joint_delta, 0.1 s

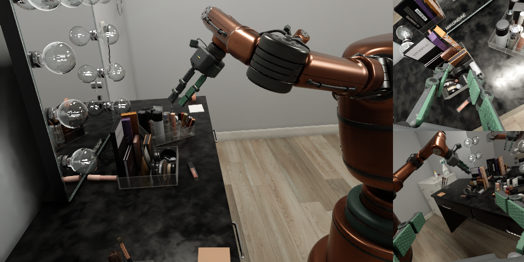R joints 46 32 1 96 -67 84 -46, 557 -72 291, -7 99 -12, 100 7 -5, 138. L joints 77 101 -49 111 -111 89 24, 593 507 245, 47 46 -75, 2 -86 -51, 41. Torso joints 248. Camera -116 1161 564, 63 -65 -42, -73 -68 -5

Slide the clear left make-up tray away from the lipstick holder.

R501500500500501500500500 L467437476399500463729500
